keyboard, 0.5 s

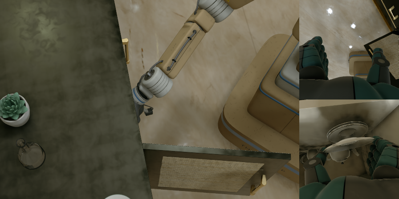R -150 1562 499, -73 58 -35, 26 -23 -94, 138, tips 0 -83 181, 43 80 183, 14 80 183, -14 80 183, -43 80 183. L 466 1404 30, 0 100 0, -83 0 56, 156, tips 0 97 180, 43 -93 183, 14 -93 183, -14 -93 183, -43 -93 183. Camera 1653, 1 93 36, 100 -1 0

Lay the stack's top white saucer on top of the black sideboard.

R> d99 r43 w37 q16 x15 thumb 0 2 0 index 0 -1 0 middle 0 -1 1 ring 0 -1 1 little 0 -1 1
